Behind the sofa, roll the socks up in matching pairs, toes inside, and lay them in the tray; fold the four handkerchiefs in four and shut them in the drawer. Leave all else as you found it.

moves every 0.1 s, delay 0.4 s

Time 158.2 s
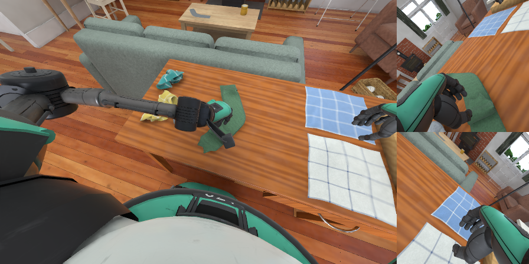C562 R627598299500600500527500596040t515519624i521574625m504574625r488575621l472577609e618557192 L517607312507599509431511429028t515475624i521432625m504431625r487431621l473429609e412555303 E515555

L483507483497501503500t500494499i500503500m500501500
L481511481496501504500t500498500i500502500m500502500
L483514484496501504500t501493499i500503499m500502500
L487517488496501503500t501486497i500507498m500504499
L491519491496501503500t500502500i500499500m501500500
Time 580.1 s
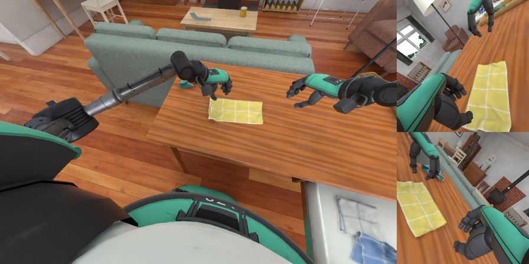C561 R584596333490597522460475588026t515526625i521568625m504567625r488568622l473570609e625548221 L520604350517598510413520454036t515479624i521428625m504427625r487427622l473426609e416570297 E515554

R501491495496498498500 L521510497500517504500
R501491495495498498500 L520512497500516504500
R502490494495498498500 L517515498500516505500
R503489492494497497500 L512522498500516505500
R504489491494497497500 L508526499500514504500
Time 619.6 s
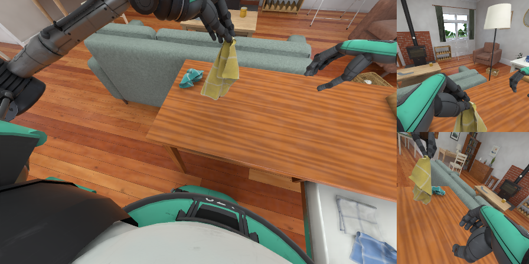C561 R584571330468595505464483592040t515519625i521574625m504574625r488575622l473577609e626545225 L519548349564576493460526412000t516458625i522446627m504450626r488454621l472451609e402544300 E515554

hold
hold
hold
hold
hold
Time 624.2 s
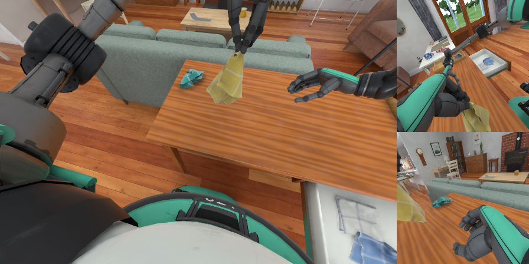C561 R578587332423563491484494599034t515522625i521571626m504571625r488572622l473574609e622556228 L525546332504596473405512529000t516458625i522447626m504450626r488454621l472451609e437538316 E515554

R492503506497502510500 L501499493505513500500
R495502504498502506500 L501500496503509500500
hold
hold
hold
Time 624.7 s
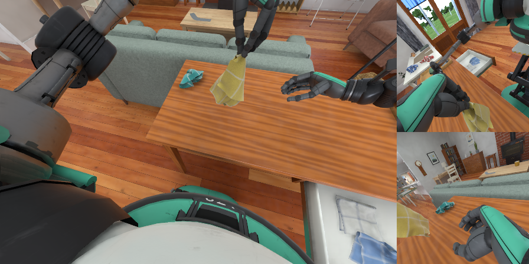C561 R574588335412547491489499599034t515522625i521571626m504571625r488572622l473574609e620560231 L526546328497598483416507553000t515458625i522447626m504450626r488454621l472451609e443537317 E515554

hold
hold
hold
hold
hold
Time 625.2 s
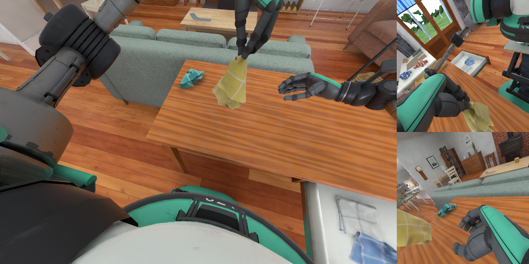C561 R573589336410542492491500600034t515522625i521571626m504571625r488572622l473574609e619562232 L526546327496599486420505560000t515458625i522447626m504450626r488454621l472451609e445536317 E515554

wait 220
R508498500501498496500 L508505504501498499500
R516497500502495492500 L517511508501497499500
R520496501503494491500 L521514510501496500500
R520496501503494491500 L521513511501496500500
R520496501503494490500 L520513511502496499500
R519496501503494490500 L519513510502496499500e512498500
R519496501503494490500 L519513510501496499500
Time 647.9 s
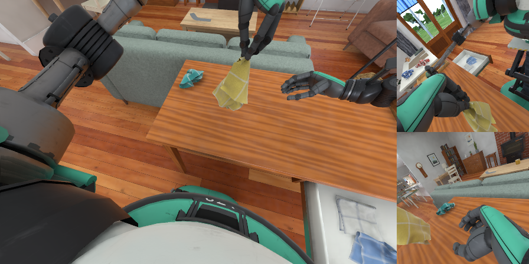C561 R576588336413547490488499599034t515522625i521571626m504571625r488572622l473574609e619561233 L529548329497599486419506558000t515458625i522447626m504450626r488454621l472451609e447537317 E515554

R519496501503494491500 L520512511501496499500
R519496501503494491500e500491509 L521513510502496499500
R519497500502495490500e501489509 L520513510502495499500
R519496500502495490500 L519513510502495499500
R517496500503495491500 L518512509501496499500
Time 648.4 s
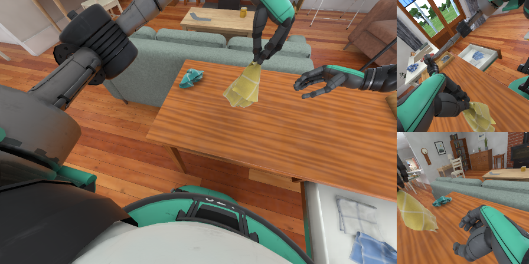C561 R586587336422561485478497597034t515522625i521571626m504571625r488572622l473574609e619558238 L539555334498599488415505553000t515458625i522447626m504450626r488454621l472451609e455536316 E515554

R511498500502496494500 L512507506501498499500
hold
hold
R499499500
hold
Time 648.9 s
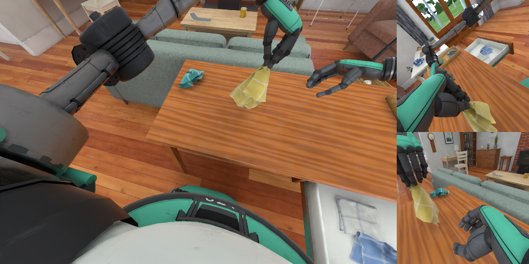C561 R597586337437575481467496594034t515522625i521571626m504571625r488572622l473574609e619553242 L550563340500599490411505545000t515458625i522447626m504450626r488454621l472451609e464537315 E515554

L500500500
hold
hold
hold
hold
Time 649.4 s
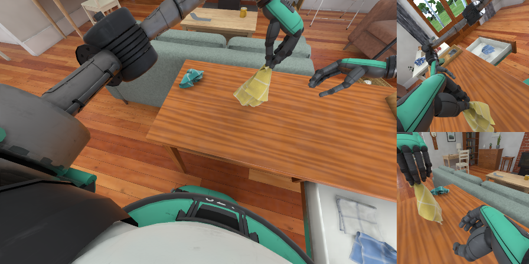C561 R599586337439577480465497594034t515522625i521571626m504571625r488572622l473574609e619553243 L552563341501600491411505545000t515458625i522447626m504450626r488454621l472451609e465537315 E515554

R500500501502497497500t500502500i500498500m500499500r500498500l500499500 L493505495500501499500
R500501502503495494500t500504500i500497500l500498500 L485510492
R499501503504494492500t500508498i500495499m500498499 L481512491500501498500
R499501503504493491500t499500500i500500499m500499500 L482511491500502498500
R499501503504493491500t500498500i500501500m500499500 L483512491
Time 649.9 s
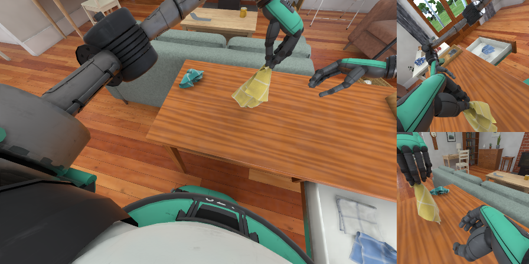C561 R599586337439577480465497594034t515522625i521571626m504571625r488572622l473574609e619553243 L552563341501600490411505545000t515458625i522447626m504450626r488454621l472451609e465537315 E515554

R499502502504493492500 L483513491500502499500
R499502502504493492500 L483513491
R499502503504494492500 L484513492500501498500
R498502503504494493500 L484513492500501498500
R498503502504494494500 L484514492500502499500
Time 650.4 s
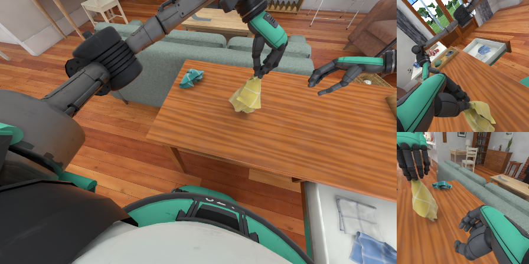C561 R599587338451584479455496589027t515527624i521568625m504570625r488570622l473572609e618552246 L544568337503600491412507547000t515458625i522447626m504450626r488454621l472451609e453544316 E515554

R496503503504495495500 L484514492500502499500e480507496
R494503504504496495500 L485514492500501498500
R491502504503495496500 L484515491500501498500
R489503504503495496500 L484515491
R489503505504496495500 L485515492500501499500
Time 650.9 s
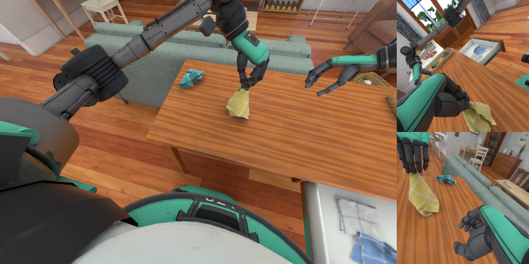C561 R599589339465592481445496583030t515524624i521569625m504569625r488570622l473572609e617551248 L536576333506599492413509549000t515458625i522447626m504450626r488454621l472451609e441551314 E515554

R488504505504496495500 L485515493500501498500
R487504505504495496500 L485515492500501498500
R486504504504495496500 L486515492500502498500
R486504504503495495500 L486516492
R487504504503496495500 L486516493500501499500
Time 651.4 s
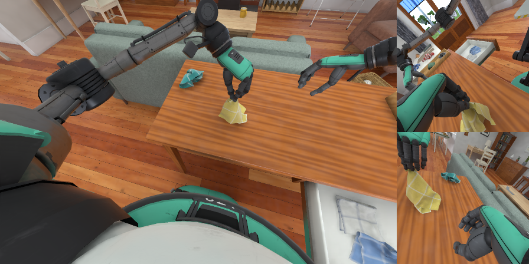C561 R595591342475596485437496577030t515524624i521569625m504569625r488570622l473572609e616552249 L527585328509599492415511551000t515458625i522447626m504450626r488454621l472451609e431555311 E515554

R487504503503496496500e500499501 L486516493500501499500
R488505502503497498500 L486516493
R488504503503497498500 L486516493499501499500
R487505503503497498500 L487516493
R486505503503497497500 L487517493e487501492
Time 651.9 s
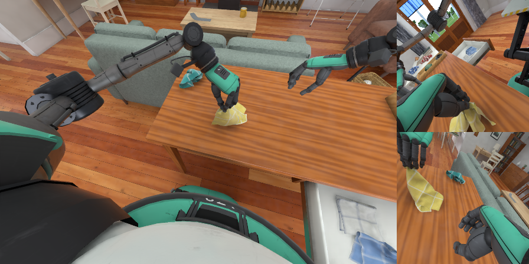C561 R588593345485598490430497571030t515524624i521569625m504569625r488570622l473572609e615553251 L519593324511599492416514553000t515458625i522447626m504450626r488454621l472451609e422560306 E515554

R487505502503497497500 L487517493499501500500
R487505503503497498500 L487517493499501499500
R487506503503497498500 L487518493
R486506503503497497500 L487517494500501499500
R485506503503497497500 L488517494
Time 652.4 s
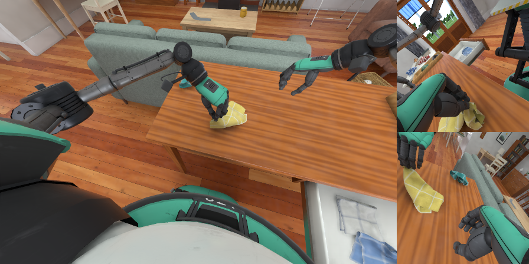C561 R582596346489599494426496567030t515524624i521569625m504569625r488570622l473572609e614553252 L513601321513599492417515554000t515458625i522447626m504450626r488454621l472451609e415562301 E515554

R485506503503497497500 L488518493
R486506503503497498500 L489517494499501500500
R491504502 L493511496
hold
hold
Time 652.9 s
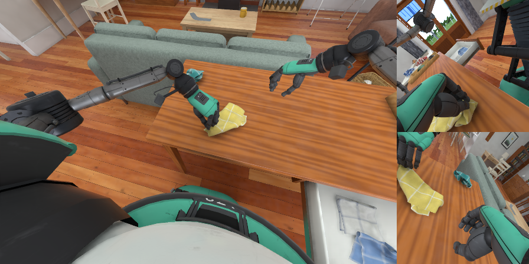C561 R574599348495600499422497562030t515524624i521569625m504569625r488570622l473572609e612555253 L505611317514599491419517555000t515458625i522447626m504450626r488454621l472451609e409564297 E515554

L500499500
hold
hold
hold
R501499500
hold
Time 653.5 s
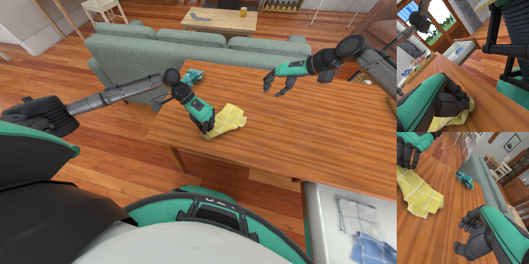C561 R570601349497600502420496560030t515524624i521569625m504569625r488570622l473572609e611556254 L502616315514598490419517556000t515458625i522447626m504450626r488454621l472451609e407565294 E515554

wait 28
L496487502501494500500t502480492i498511495m500506496r499498500l500499501
L491475505502488501500t501493496i499502498m500498498r499492501l498493501
L489475506502485502500t500509499i499489500m500489500r499485501l499485501
L490482505501485502500t500519500i500486500m501486500r499477502l501479500
L491487505500485502500t500521500i500484499m500488499r501484500l502484500
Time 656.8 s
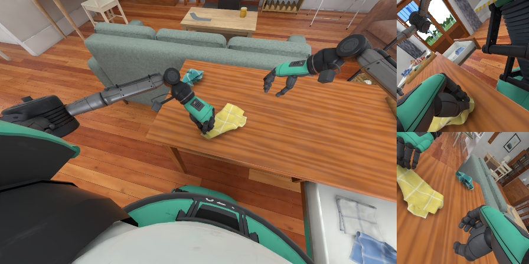C561 R571601349497600502420496560030t515524624i521569625m504569625r488570622l473572609e611556254 L502616315514598490419517555000t515458625i522447626m504450626r488453621l472451609e407565294 E515554

L491490506500484502500t500513500i500491499m500490499r501492499l502493499
L491492506500484501500t500504500i500497499m500494500r501498498l501497499
L491492506500485501500r500499499
L491493505500485501500
L492494505500485501500
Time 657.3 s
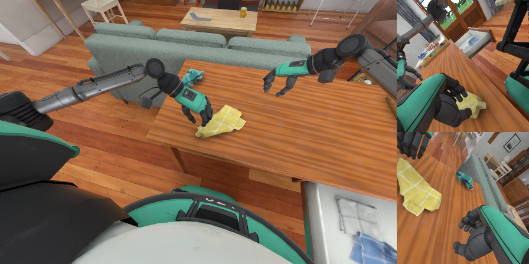C561 R571601349497600502420496560030t515524624i521569625m504569625r488570622l473572609e611556254 L497606318513599496407514534022t515472625i521434626m504437625r487432623l472431610e398558290 E515554

L492496505500485501500
L492497505500485501500
L492498504500485502500
L493498504500486502500
L496499503501491501500
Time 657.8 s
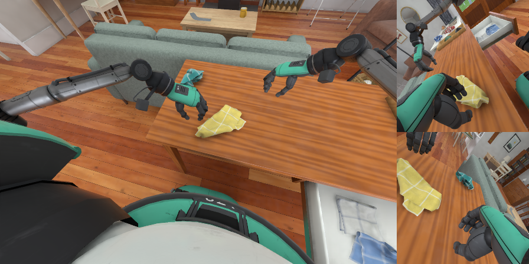C561 R571601349497600502420496560030t515524624i521569625m504569625r488570622l473572609e611556254 L493602321512599499401512507031t515476625i521430625m504431625r488430621l473428609e391552285 E515554

hold
hold
hold
R489502494500507499500t500501500i500499500r500498500l500498500 L496497508499495500500
R477504489500514499500t500507499i500496499m500498500 L493493516499490500500
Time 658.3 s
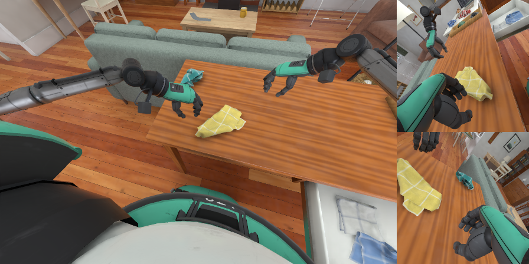C561 R571601349497600502420496560030t515524624i521569625m504569625r488570622l473572609e611556254 L489601324509600502402509482031t515476625i521430625m504431625r488430621l473428609e387548282 E515554

R473506487501517500500t500501500i500499500m500499500l500498500 L491491519500487500500
R474507488501517500500t500508498i500496499m500498499 L492491519500487500500
R476508489500517500500t500498500i500501500m500501500 L493491519500487501500e499494501
R477509490500517500500m500499500 L493491519500487501500
R479510492500517500500e499504499 L493490519500486500500
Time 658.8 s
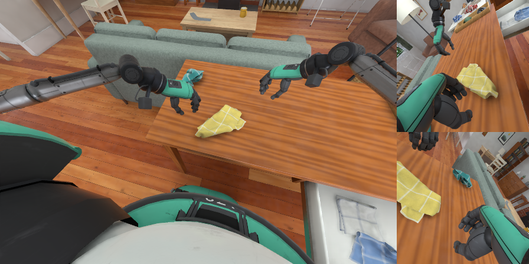C561 R566602347498600502426497568028t515526624i521568625m504569625r488568622l473571609e613557252 L487600327509600502404509475031t515476625i521430625m504431625r488430621l473428609e386547281 E515554

R480512493500516501500t500498501e497506502 L493490518501485499500
R481513494500516501500 L494489518501484499500
R484513494500516500500 L495489516501485499500
R490508497500510500500 L497493510501491500500
R497503499500504500500
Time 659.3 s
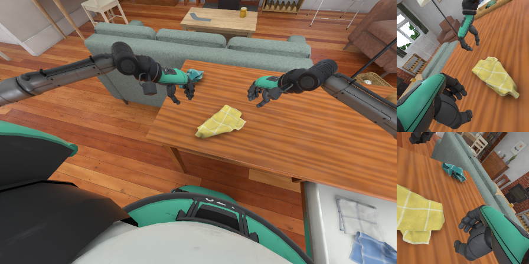C561 R553607341499600504454497589026t515527624i521567625m504567625r488568622l473570609e614559248 L483594338508600504414509450031t515476625i521430625m504431625r488430621l473428609e386545281 E515554

L500500500500499500500
hold
L500500500
R499500499500501500500t500501500i500499500l500499500
R498501496500506500500t500505499
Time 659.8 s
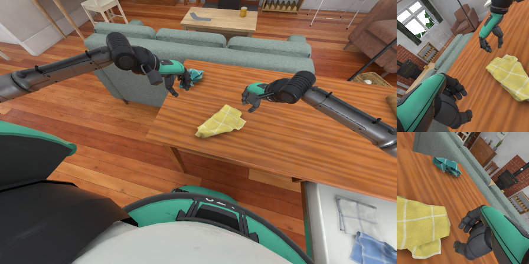C561 R548611340499600504471496596026t515526624i521567625m504567625r488568622l473570609e611563249 L481591344508599506424510436031t515476625i521430625m504431625r488430621l473428609e386544282 E515554

R497502493500512500500t500501500
R497502491500515500500
R497502491500516500500
R497503492500516500500
R496504492500516500500t500499500
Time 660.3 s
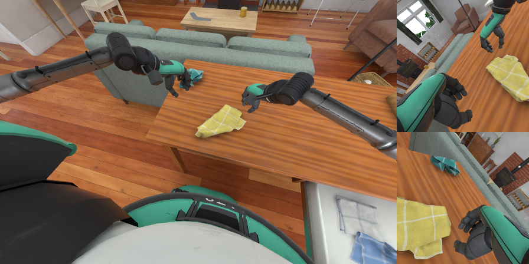C561 R547611338500600504476496597023t515528624i521567625m504567625r488568622l473569609e611563249 L481591344508599506424510436031t515476625i521430625m504431625r488430621l473428609e386544282 E515554

R496504492499516500500
R496505491499516500500
R497505492500515499500
R497505492500515499500e491507505
R496505493500516500500e490507506
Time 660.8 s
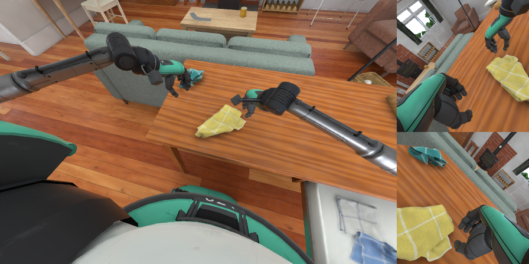C561 R546612335500600504503496600024t515527624i521567625m504567625r488568622l473569609e608568249 L481591344508599506424510436031t515476625i521430625m504431625r488430621l473428609e386544282 E515554

R496506493500516500500
R495507493500515500500
R495508493500515499500
R496508494499516499500
R496508494499515500500
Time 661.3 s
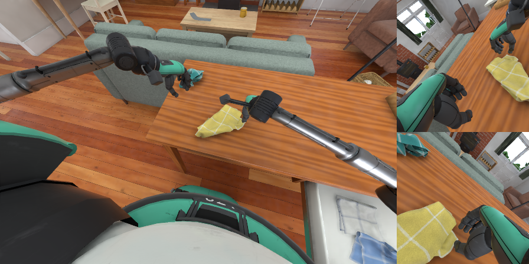C561 R544615330501600504535496594025t515527624i521567625m504567625r488568622l473569609e604572251 L481591344508599506424510436031t515476625i521430625m504431625r488430621l473428609e386544282 E515554

R497505496500509500500
hold
hold
R503504502
R505508503
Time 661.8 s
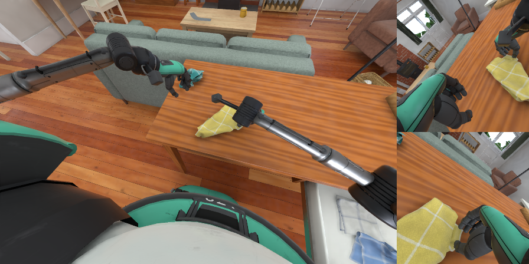C561 R541620326501600503559497581025t515527624i521567625m504567625r488568622l473569609e596578253 L481591344508599506424510436031t515476625i521430625m504431625r488430621l473428609e386544282 E515554

R504507502499501500500
R502502500
R500500500500500500500
hold
hold
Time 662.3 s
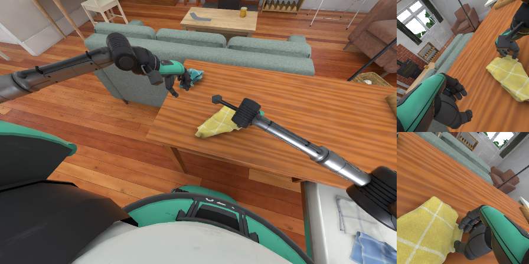C561 R542621327502600503559497580025t515527624i521567625m504567625r488568622l473569609e595579253 L481591344508599506424510436031t515476625i521430625m504431625r488430621l473428609e386544282 E515554

hold
R500502500
R500503500
R501504499
hold
R501503500
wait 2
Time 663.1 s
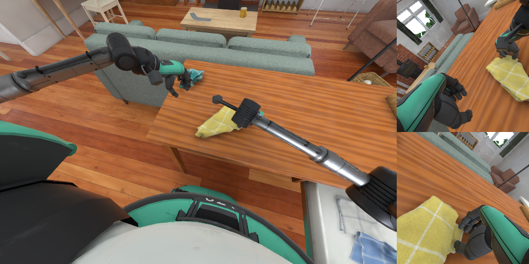C561 R543622328502600502560497580025t514527624i521567625m504567625r488568622l473569609e595579253 L481591344508599506424510436031t515476625i521430625m504431625r488430621l473428609e386544282 E515554

Rt501503500r500495500l500496500
Rt501507499i500498500m500499500l500495500
Rt501512497i500495499m500497499
Rt502516496i500493498m500496499r500498500
Rt501513496i500493498m500496499r500498500l500498500
Rm500497500
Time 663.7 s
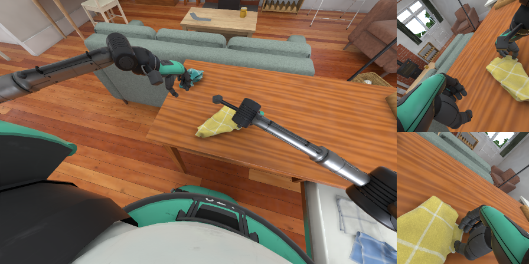C561 R543622328502600502560497580025t515527624i521567625m504567625r488567622l473569609e595579253 L481591344508599506424510436031t515476625i521430625m504431625r488430621l473428609e386544282 E515554

R500501499t500504499i500496500m500497500r500498500l500498500
R500502499r500498500l500498500
Rt500503500i499497500m500498500r500497500l500498500
Rt500504499i499496499m500498500l500497500
Rm500497500r500497500
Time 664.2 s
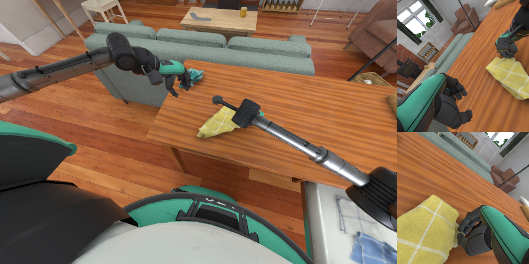C561 R543623327502600502560497580003t516543620i521560623m504563624r488562622l473564609e595579253 L481591344508599506424510436031t515476625i521430625m504431625r488430621l473428609e386544282 E515554

R500503499t501505499i500495499l500497500
hold
Rm500498500r500499500
Rt501506498i500494499r500498500l500498500
Ri500493498m500497499
Rt501507497r500498500
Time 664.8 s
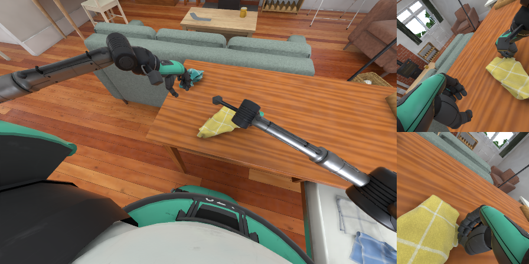C561 R543623328502600503560497580000t516544621i520558624m504558624r488558622l473560609e595579253 L481591344508599506424510436031t515476625i521430625m504431625r488430621l473428609e386544282 E515554

Rl500499500
Ri499493498
R500499500500500500500
R501495500499499500500t501507498
R503491500499497500500r500499500
R504487499500497500500m500498500l499499500
R503485499500497500500
R503484499500497500500i500492497r500499500
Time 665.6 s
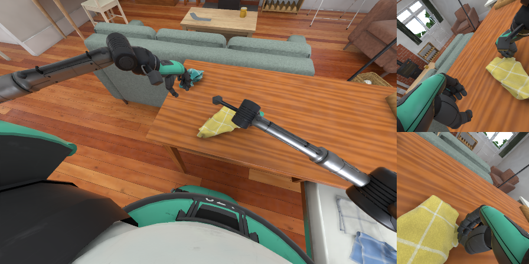C561 R543622327502600503560496580000t515545621i521557625m504556624r488554622l473556609e595579253 L481591344508599506424510436031t515476625i521430625m504431625r488430621l473428609e386544282 E515554

R503485500500497500500t501507497m500498499l500499500
R502491500500498500500
hold
hold
hold
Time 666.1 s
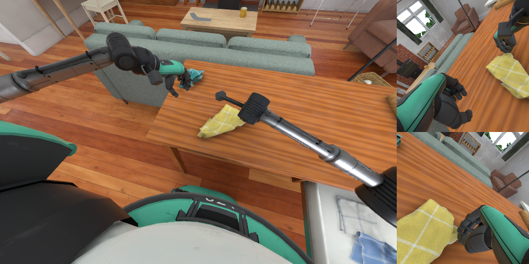C561 R545615327502600503555497583000t515545622i521557625m504556624r488553622l472555609e598577252 L481591344508599506424510436031t515476625i521430625m504431625r488430621l473428609e386544282 E515554

R502480505502496499500 L502498504499495496500
R504461510505492498500e510484506 L504497508499490493500
R505453512507491497500e511481507 L505496510498488491500
R505456512506491497500e510482506 L505496509498488491500
R505458512506491497500 L505496509498487491500
R506460512506491497500 L505496508498487491500
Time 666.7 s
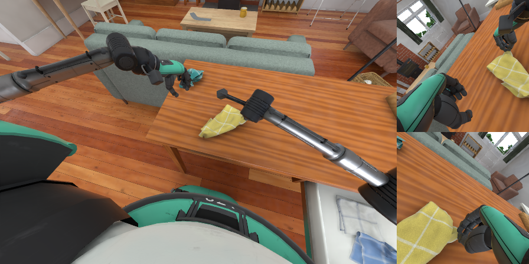C561 R545611328503600504552495585000t515545622i521557625m504555624r488553622l472555609e600575253 L482591345510599506426511434031t515476625i521430625m504431625r488430621l473428609e386545282 E515554

R505463510506492498500 L505496507498488490500
R505466510506493498500 L505496506498489490500
R505468510506493498500 L506496506498489489500
R506469510506494499500 L506496506498488488500
R506471510506494499500e508487499 L506496505497488488500
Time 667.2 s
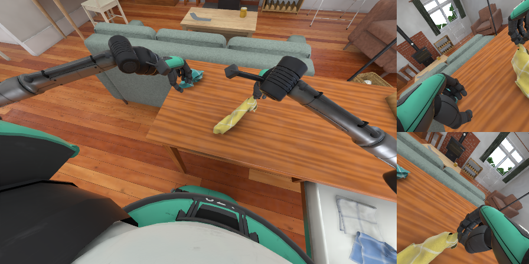C561 R548588335507599516537483591000t515545622i521557625m504555624r488553622l472555609e605566256 L485589350525597506446519418031t515476625i521430625m504431625r488430621l473428609e387546282 E515554

R506473510506494499500e508487499 L506496505497489488500
R506474509506494499500 L507495505498489488500
R506475509506495499500 L507496504498489488500
R505475509506495499500 L507496503498489488500
R504476508506494499500 L507497502497489488500
